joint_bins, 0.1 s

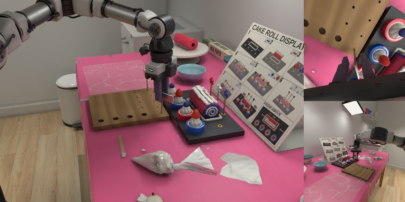R joints -57 101 97 107 -98 -80 3, 723 34 848, 0 0 -100, 79 62 0, 28. Torso joints 581. Base. Camera 455 -801 1280, 24 86 -46, 96 -28 -1

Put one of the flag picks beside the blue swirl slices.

128 128 128 128 128 128 128 0 128 128 128 128
